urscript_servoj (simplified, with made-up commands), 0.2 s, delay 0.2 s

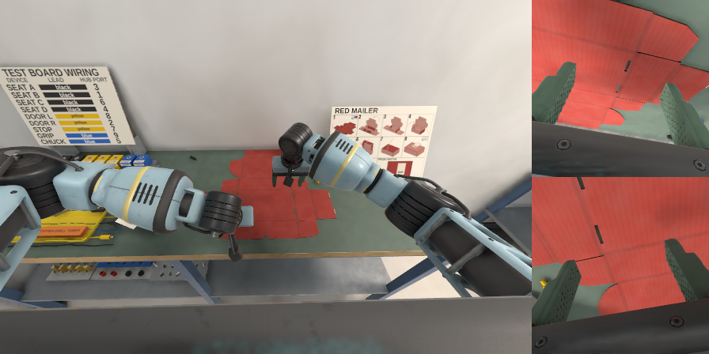R joints 74 16 -67 76 55 -92 51, 557 -88 104, 18 1 -98, -1 100 1, 80. L joints 94 27 -107 122 -132 82 -76, 408 80 106, 47 0 -88, -1 100 0, 80. Torso joints 511. Base. Head -1 45. Camera 103 -2 588, 71 -2 -71, -2 -100 0
right: servoj([1.2997, 0.2783, -1.1616, 1.3188, 0.9582, -1.5988, 0.8977])
right: rq_move(70)
left: servoj([1.6470, 0.4716, -1.8627, 2.1292, -2.3105, 1.4239, -1.3350])
left: rq_move(70)
set_torso([0.511])
set_base([0.000, 0.000, 0.0000])
set_head([-0.0224, 0.7841])

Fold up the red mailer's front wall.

right: servoj([1.2282, 0.1693, -1.1944, 1.0525, 0.8779, -1.4171, 0.8209])
right: rq_move(9)
left: servoj([1.5545, 0.4022, -1.9625, 2.2619, -2.5558, 1.5674, -1.1345])
left: rq_move(211)
set_base([0.000, 0.000, 0.0002])
set_head([-0.0243, 0.7840])
